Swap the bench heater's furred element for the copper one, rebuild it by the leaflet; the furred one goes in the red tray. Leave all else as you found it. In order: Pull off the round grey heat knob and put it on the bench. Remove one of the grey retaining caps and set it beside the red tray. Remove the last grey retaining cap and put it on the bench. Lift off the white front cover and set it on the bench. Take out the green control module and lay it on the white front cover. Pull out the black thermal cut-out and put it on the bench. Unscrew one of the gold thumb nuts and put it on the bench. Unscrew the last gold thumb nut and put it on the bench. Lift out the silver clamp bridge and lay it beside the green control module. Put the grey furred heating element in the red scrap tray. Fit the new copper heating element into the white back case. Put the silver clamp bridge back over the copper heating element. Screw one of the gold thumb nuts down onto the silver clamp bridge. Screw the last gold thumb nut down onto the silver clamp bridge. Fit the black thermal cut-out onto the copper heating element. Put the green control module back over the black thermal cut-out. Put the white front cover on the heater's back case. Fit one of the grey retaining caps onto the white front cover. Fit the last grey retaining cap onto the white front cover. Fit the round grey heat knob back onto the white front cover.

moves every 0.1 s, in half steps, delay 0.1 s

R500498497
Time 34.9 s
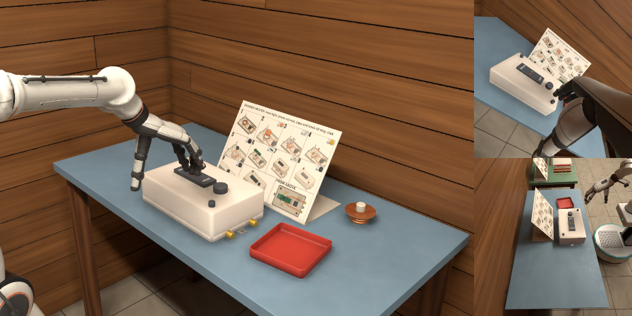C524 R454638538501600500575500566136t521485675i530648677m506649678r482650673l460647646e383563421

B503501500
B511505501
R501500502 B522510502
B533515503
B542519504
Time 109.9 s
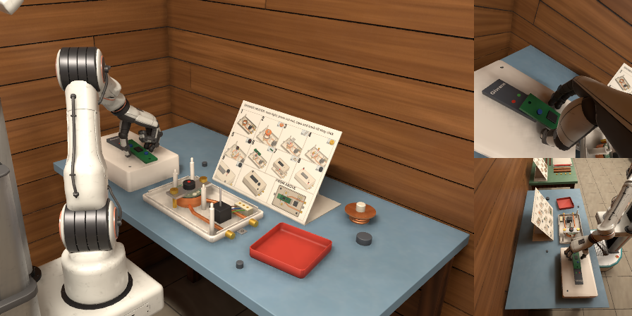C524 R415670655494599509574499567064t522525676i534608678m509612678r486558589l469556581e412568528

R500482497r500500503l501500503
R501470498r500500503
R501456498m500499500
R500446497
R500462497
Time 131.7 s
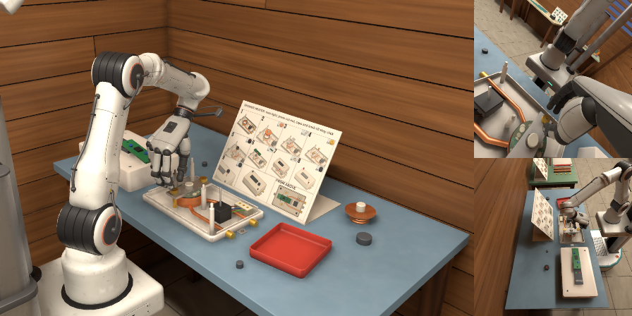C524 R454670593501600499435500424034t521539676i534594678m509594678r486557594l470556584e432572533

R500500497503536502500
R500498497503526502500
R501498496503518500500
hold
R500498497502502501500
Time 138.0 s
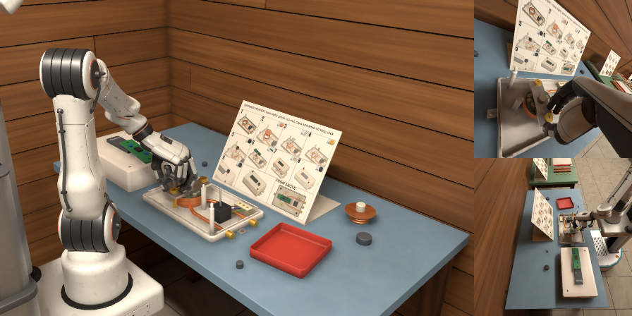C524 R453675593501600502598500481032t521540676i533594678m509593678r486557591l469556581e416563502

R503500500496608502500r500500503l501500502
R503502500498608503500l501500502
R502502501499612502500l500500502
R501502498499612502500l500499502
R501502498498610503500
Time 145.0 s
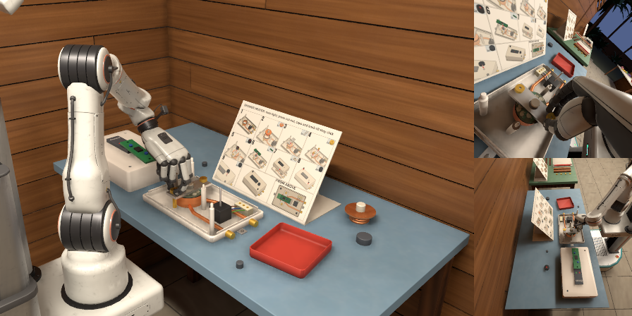C524 R453676594500600500592500460015t524549676i533584676m508586677r486558584l470558576e417564511

R500500490500396500500t497515495r499501496l500501497
R502500491501398498500t497516495r499501497
R502500491503406500500t498510497i500498500m500497499r500501499
R502500491503420500500t499503499i500499500m500499500r500500501l500499501
R503500492503436500500t500499500i500501500m500501500r501499502
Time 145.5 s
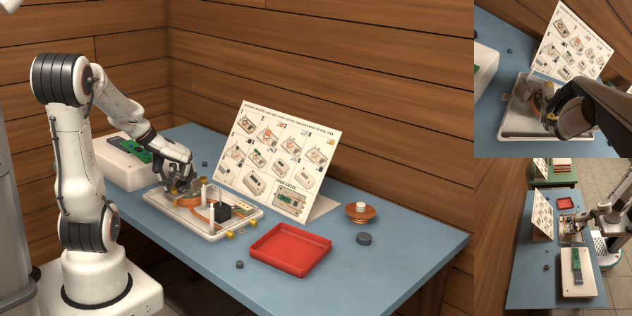C524 R453676594500600499588501548016t525549676i533584677m508587677r486559581l469559573e414563483

R503500492503442500500t499498500m500502500
R504500495t499498500i500502500m500502500r500500501
R502498497503516500500t499498500i500502500m500503500
R501498498500548500500t499497500i499504500m500503500
R503496500500560500500i499503499m500502500
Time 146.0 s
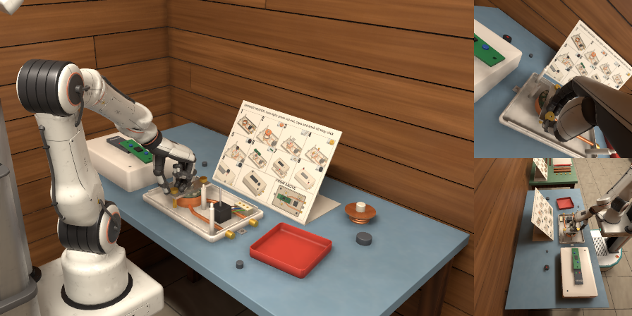C524 R453676593500600500584500555023t525545676i533588677m508590677r486558583l469558574e413564480

R503498500498574499500
R502498501498590499500t499497500i501501501m500501501r500499503l501499505
R500498503498600499500t498497500i501501502m500502501
R502498501497604500500i501502501r499501506
R502500501497608500500t498499500r499500506l500500502
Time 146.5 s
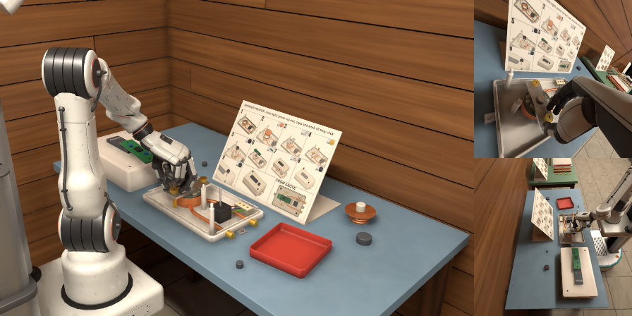C524 R454674593500600502596500473030t523541676i534591678m508592678r486557586l470557579e416563504

R502502501496608502500i500501500r500500506l500500502
R502502501496608502500r500499504l500500502
R502502501499608502500r500500503l500500502
R501502498499610502500l500500502
R502502497499606504500i500501500l501500502
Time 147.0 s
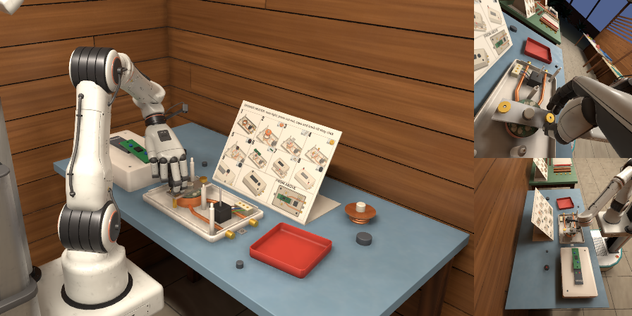C524 R454675593502600501526500403031t522540677i534592678m508593678r486557593l469557582e422570530

R503502500500608503500
R503502500500608503500l501499502
R501502498500610503500t500505500i500496500m500495500
R501502498503608502500
R501500498503580502500i500496500m500495500
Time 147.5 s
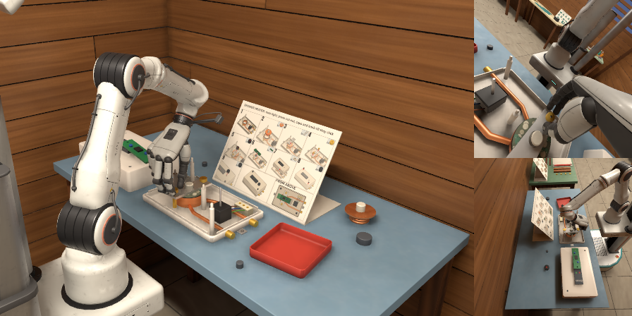C524 R454676594502600499431501428025t522544677i534590678m508589678r486557594l470556584e433573534

R500498497503536502500t500504500i500496500m500495500
R500498497503508502500t500504500i500496500m501500500
Ri500496500
R501498498502470501500t499500500i499500500m500498499
R501498498502426501500t500506498i499497499m499493498r500500498l500500499
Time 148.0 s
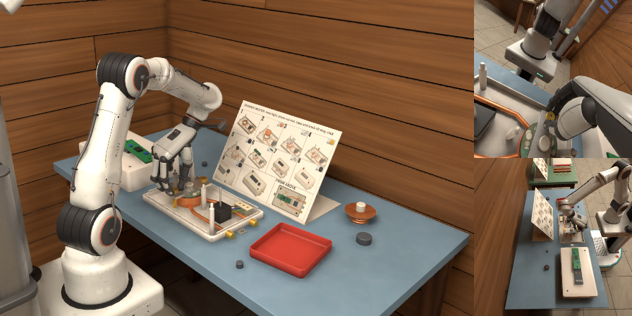C524 R454676593500600500425500434019t522547677i534586678m509588678r486557594l470556584e434573533

R498500499500398500500t501512496i499495498m499490497r500500496l501500496
R498500499498390499500t501517494i499492497m500490496r500500496
R500498497500392497500t501516495r500500496l501501496
R500498497500392497500m500492497r500500496l501501496
R500498497500390497500i499495499r500500496
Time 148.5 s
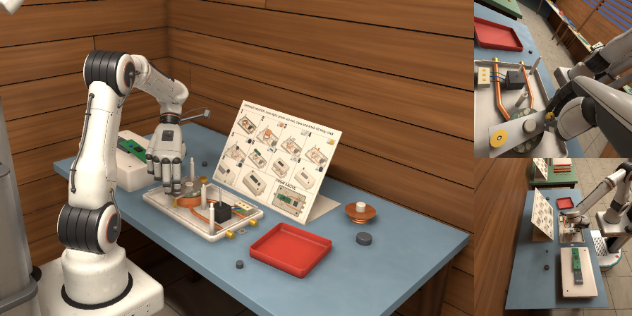C524 R454676594499600501517501401015t522548676i533584677m509585678r486557588l470557579e424570532

R501498496498394499500t500516495r500501496l500501497
R501498496498394499500r500501496l500501497
R501500496500394497500
R501500496501394498500r500501496l500501497
R501500496501394498500
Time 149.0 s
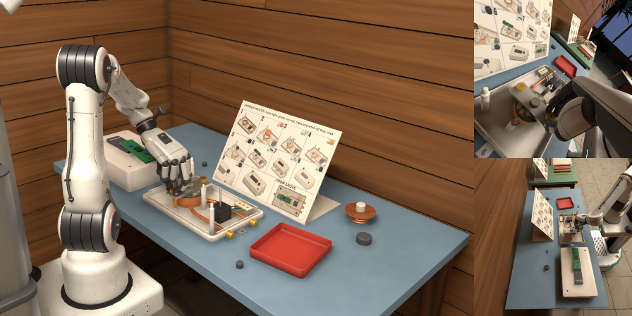C524 R453676594499600499594500465015t522548676i533583677m508584677r486558583l470558575e417563509

R502500494503398500500
R502500494503400500500r499502499l500501499
R501500496503410500500t499509497i500498499m500496498r500501499
R501500496503428500500t499501500i500499500m500499500r500500501l500500501
R501500496503440502500t500499500i500501500m500501500r500499501l500499501
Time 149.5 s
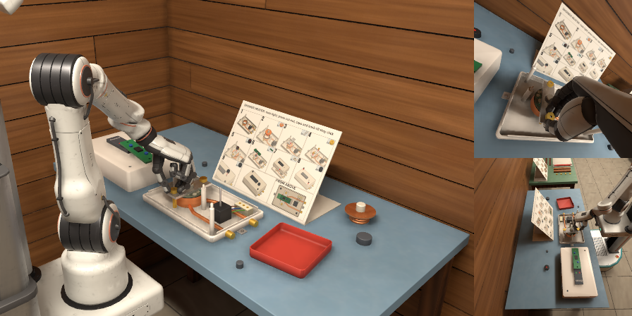C524 R453676593501600499586500551016t523548676i533584677m508585678r486559580l469559573e414564482

R502500497503446502500t500498500i500501500m500501500
R502500497504462501500t500498500i500502500m500502500
R501498498504486501500t499497500i500502500m500503500
R501498498t499494500i500506500m500508500r500499503l501498503
Rt499495500i500506500m500508500l501498505
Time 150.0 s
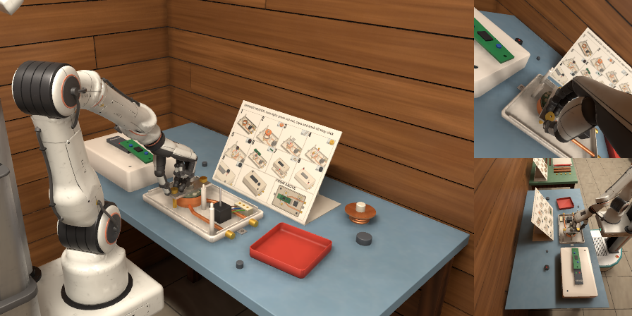C524 R453676593501600500568500573024t522543676i533588677m508589678r486558582l469558574e410565476

Rm500505500r500499508l501499505
R501500498500502500500m500501500r500499505l501499503
R501500498500518500500r500499505l500500502
R500498500499542502500r500500503l500500502
R500496500500556500500r500500503l500500502
